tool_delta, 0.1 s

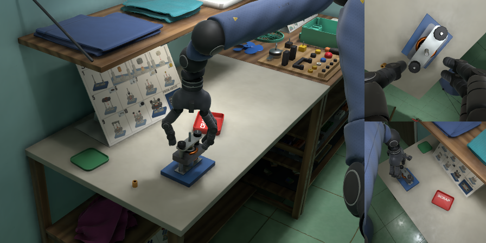R 47 768 1206, 0 100 0, 100 0 -2, 75, tips 0 -51 177, 15 46 178, -15 46 178. Base. Camera 904, 2 50 86, 100 -3 0

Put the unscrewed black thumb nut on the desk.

R497487501500500500497t500503500i500500499m500500500
